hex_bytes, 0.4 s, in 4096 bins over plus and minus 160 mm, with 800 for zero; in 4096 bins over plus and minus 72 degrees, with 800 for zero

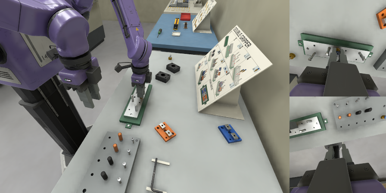R -163 288 297, 0 100 0, -27 0 -96, 27. L -19 411 464, 0 100 0, -24 1 -97, 12. Base. Camera 471, 0 68 73, 100 0 0

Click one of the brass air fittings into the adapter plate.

800800800800800800B527FD8008A7800800800FEC800800800
